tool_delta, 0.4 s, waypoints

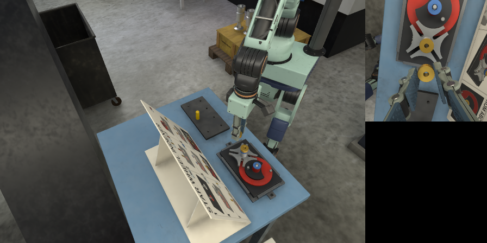R 144 636 493, 0 100 0, -58 0 -82, 27. Base. Camera 1655, -5 76 65, 100 7 0

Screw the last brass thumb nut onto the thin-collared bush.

R541518489499500438473 B500500500
